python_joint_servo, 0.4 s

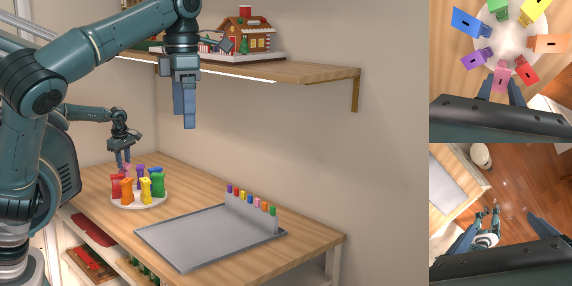R joints -16 145 43 78 -39 110 -153, 388 -283 540, 0 0 -100, 0 -100 0, 110. L joints 76 103 -87 91 -93 75 -62, 295 645 138, 5 12 -99, -77 -63 -12, 31. Torso joints 468. Base. Camera 245 -1128 737, 23 93 -28, 97 -24 -1
right.servo_j([-0.281, 2.524, 0.759, 1.356, -0.686, 1.922, -2.671])
right.gripper.move(0.110)
left.servo_j([1.331, 1.802, -1.516, 1.586, -1.630, 1.314, -1.074])
left.gripper.move(0.031)
torso.move(0.468)
base.move(0.000, 0.000, 0.000)

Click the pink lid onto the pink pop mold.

left.servo_j([1.315, 1.800, -1.534, 1.550, -1.627, 1.278, -1.101])
left.gripper.move(0.000)
